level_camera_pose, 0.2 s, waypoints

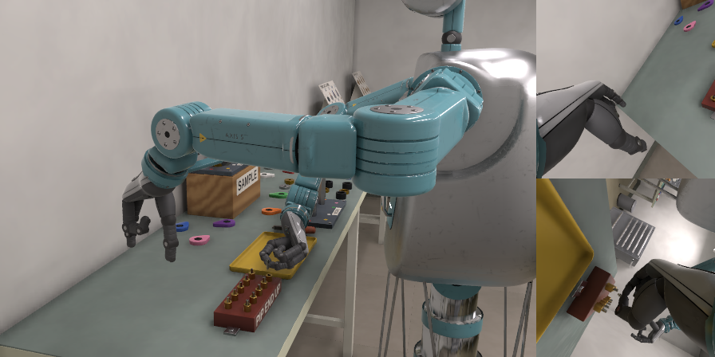R -3 450 1040, -76 34 -55, 59 1 -81, 0, tips 18 37 106, 19 53 108, 6 44 68. L -182 311 790, 0 100 0, 79 0 -61, 51, tips 15 -1 125, 15 -92 125, 6 -44 74. Base. Camera 517, 0 25 97, 100 0 0
R499613510424534445559501419000t500500500i500500500m500500500 L454578448500600500579500439051t500500500i500500500m500500500 B500500500

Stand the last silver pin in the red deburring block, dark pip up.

R499614509425533443560500420000t500501500i501498499
